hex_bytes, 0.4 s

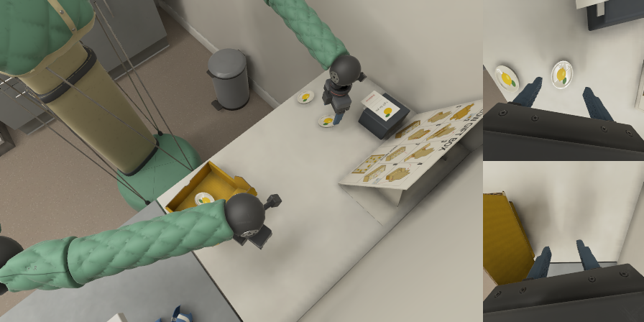R -50 792 154, 0 100 0, 78 0 -63, 50. L 243 892 605, 0 100 -1, 24 0 -97, 80. Base. Camera 967, -9 90 43, 100 10 0

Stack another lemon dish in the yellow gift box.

8008008008008008008C07F57F58B480080080046E800800800
